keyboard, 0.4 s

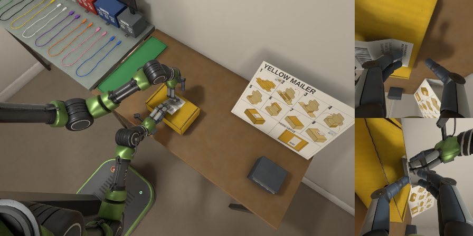R -70 842 387, 63 10 77, 7 -99 8, 15, tips 0 -17 145, 12 15 146, -12 15 147. L -3 859 478, 26 95 -17, 53 1 85, 47, tips 0 32 145, 12 -31 147, -12 -32 147. Base. Camera 1757, -1 93 38, 100 2 0

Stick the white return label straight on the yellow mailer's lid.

R> a18 s24 z5 thumb 0 1 1 L> w1 index 0 -1 -1
